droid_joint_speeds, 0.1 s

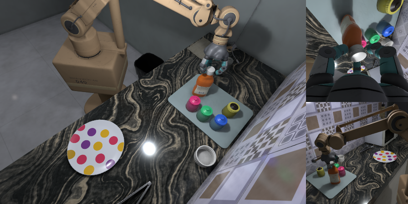R joints -81 49 106 -18 87 81, 205 688 215, 31 1 -95, 95 1 31, 50, tips 0 -34 120, 31 18 120, -32 18 120. Torso joints 83. Camera 755 452 740, -53 -3 -85, -11 99 4

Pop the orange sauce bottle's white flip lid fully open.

[0.00, 0.00, 0.00, 0.00, 0.00, 0.00, 0.70, 0.000, 0.020, -0.005, -0.012, -0.007, -0.005, 0.017, -0.007, -0.005, 0.000]
